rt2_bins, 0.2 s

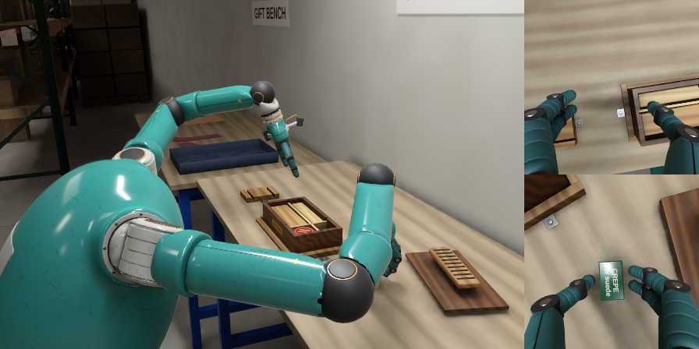R 555 -146 43, 14 28 -95, 89 -45 0, 47, tips 0 -32 146, 12 31 147, -12 31 147. L 547 328 142, 34 -6 -94, -19 -98 0, 100, tips 0 60 146, 12 -58 147, -12 -58 147. Base. Camera 38 -1058 594, 27 91 -31, 95 -30 -4

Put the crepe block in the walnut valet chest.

0 128 128 128 128 128 128 178 128 130 128 128 126 128 128 126 128 128 128 128 128 128 128 52 128 128 128 128 128 128 128 128 128 128 128 128
